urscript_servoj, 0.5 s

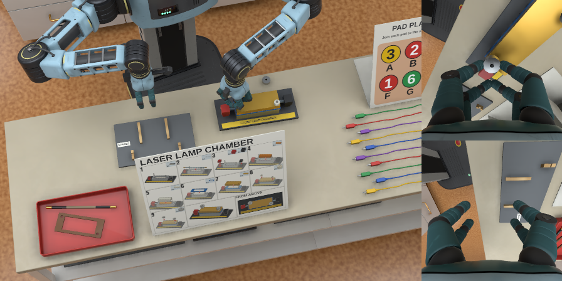R joints 100 62 -78 129 -73 103 -98, 350 -200 937, 0 0 -100, 98 -21 0, 70, tips 19 -43 131, 19 43 131, -19 43 131, -19 -43 131. L joints 104 26 -95 97 -78 89 99, 454 51 891, 0 0 -100, 88 48 0, 21, tips 18 19 130, 19 -19 131, -19 -6 126, -19 6 126. Torso joints 562. Base. Camera 1239 -310 2625, -36 13 -92, 36 93 -1
servoj([1.7492, 1.0891, -1.3641, 2.2596, -1.2738, 1.7926, -1.7174]) # right
rq_move(95) # right
set_thumb([0.019, -0.043, 0.131]) # right
set_index([0.019, 0.043, 0.131]) # right
set_middle([-0.019, 0.043, 0.131]) # right
set_ring([-0.019, -0.043, 0.131]) # right
servoj([1.8122, 0.4489, -1.6613, 1.6859, -1.3538, 1.5582, 1.7310]) # left
rq_move(207) # left
set_thumb([0.018, 0.019, 0.130]) # left
set_index([0.019, -0.019, 0.131]) # left
set_middle([-0.019, -0.006, 0.126]) # left
set_ring([-0.019, 0.006, 0.126]) # left
set_torso([0.562])
set_base([0.000, 0.000, 0.0000])

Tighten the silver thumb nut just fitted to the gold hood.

servoj([1.7504, 1.0876, -1.3633, 2.2577, -1.2723, 1.7940, -1.7174]) # right
set_ring([-0.019, -0.044, 0.131]) # right
servoj([1.7584, 0.4916, -1.5836, 1.7860, -1.3917, 1.6105, 0.4906]) # left
rq_move(240) # left
set_thumb([0.018, 0.004, 0.125]) # left
set_index([0.019, 0.007, 0.120]) # left
set_middle([-0.019, 0.004, 0.121]) # left
set_ring([-0.019, -0.003, 0.121]) # left
set_base([0.000, 0.000, 0.0003])
